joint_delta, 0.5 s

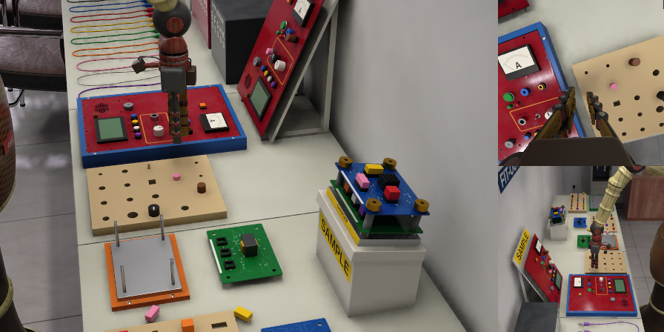R joints -17 37 30 94 1 18 16, 542 159 914, 0 0 -100, 0 -100 0, 24. Torso joints 414. Base. Camera 736 -1279 1744, -2 84 -54, 100 3 1

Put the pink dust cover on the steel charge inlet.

R586509517503484473428500 B500500500
